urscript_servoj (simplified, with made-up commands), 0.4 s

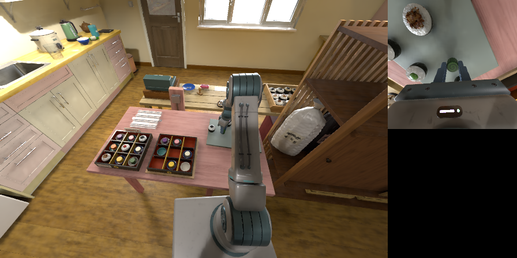R joints 5 50 -7 92 9 39 -62, 614 -91 854, -1 1 -100, -72 70 1, 28. Torso joints 561. Base. Camera 3 146 1570, 66 -3 -75, -5 -100 0
servoj([0.0810, 0.8704, -0.1211, 1.6024, 0.1533, 0.6834, -1.0799])
rq_move(189)
set_torso([0.561])
set_base([0.000, 0.000, 0.0000])

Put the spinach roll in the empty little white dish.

servoj([0.0449, 0.6981, -0.0288, 1.8379, 0.0398, 0.6154, -1.2828])
rq_move(190)
set_base([0.000, 0.000, 0.0002])
